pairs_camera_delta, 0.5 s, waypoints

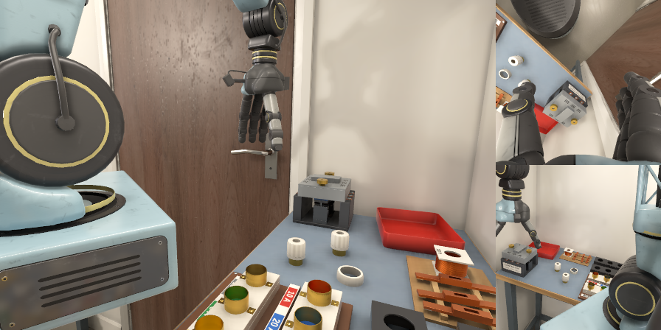R 38 -68 690, -1 98 18, -28 -18 94, 152, tips 0 -92 176, 30 90 178, 0 90 178, -30 90 178. Camera 264, 0 -99 -17

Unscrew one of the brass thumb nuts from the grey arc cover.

position x=+130 y=+9 z=-62 rotation rx=+0.3 ry=+6.7 rz=+0.9 index index_x=+0 index_y=+0 index_z=+0 middle middle_x=+0 middle_y=+0 middle_z=+0 ring ring_x=+0 ring_y=+0 ring_z=+0
